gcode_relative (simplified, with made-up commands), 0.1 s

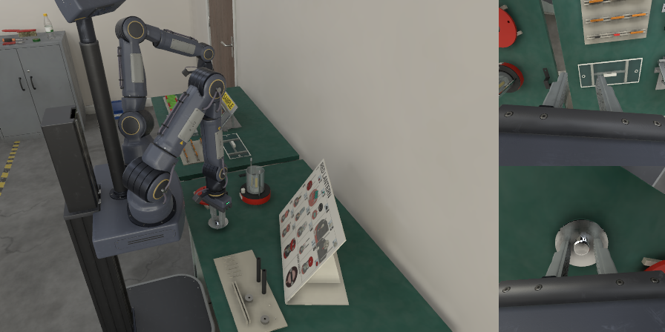R 292 -92 30, 0 0 -100, -51 86 0, 33. L 380 372 308, 0 0 -100, 20 98 0, 40. Base. Camera 59 -1211 983, 26 81 -53, 95 -31 -1

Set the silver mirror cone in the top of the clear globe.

T1 G91 G1 X-0.2 Y-0.2 Z-0.7 A0.2 B-0.4 C0.0 S26.8
